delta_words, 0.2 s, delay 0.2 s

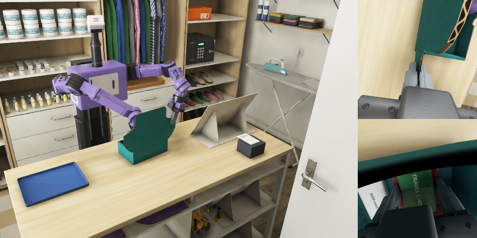R -193 889 1416, 8 99 -9, -75 0 -66, 67. L -13 737 1486, -25 95 -17, -66 -4 75, 7. Base. Camera 923, 2 44 90, 100 -4 0

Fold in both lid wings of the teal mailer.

R up 26 tipaway 0 L right 0 tipaway 0 close 2 B500500500
